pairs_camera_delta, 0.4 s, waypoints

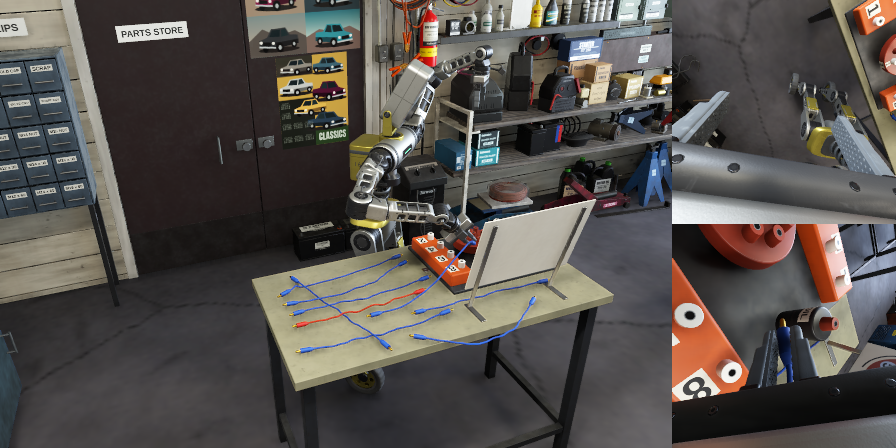R 504 62 2040, 67 47 58, 70 -66 -27, 15. L 640 -549 2428, 4 89 45, -42 42 -80, 110. Base. Camera 1151, -4 -89 -45

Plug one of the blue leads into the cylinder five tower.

R: position x=-34 y=-26 z=+37 rotation rx=-17.2 ry=-15.5 rz=-12.5 grip=-15 | L: position x=+0 y=+0 z=+0 | base forward=+0 left=+0 turn_left=+0.0
